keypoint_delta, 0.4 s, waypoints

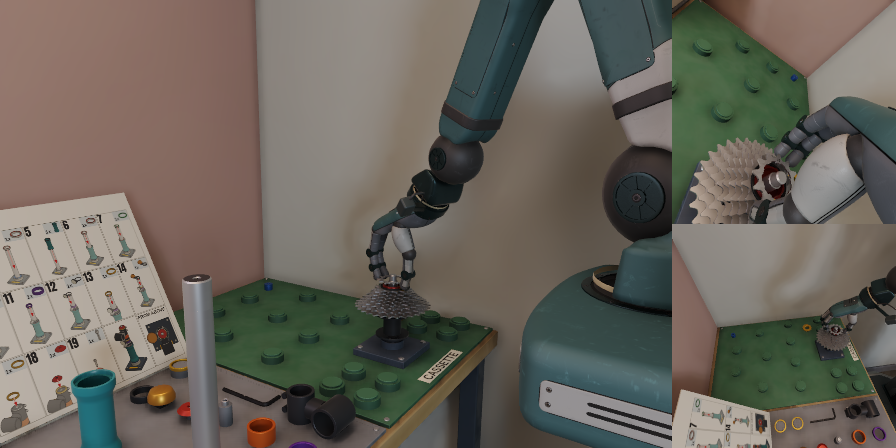R 90 272 872, -1 100 3, -56 -3 83, 47, tips 15 15 124, 21 76 125, 4 77 125. Base. Camera 405, 0 20 98, 100 1 0

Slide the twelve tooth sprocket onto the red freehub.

R500503500491499512508500487t500505499i500496499m500499499 B500500500
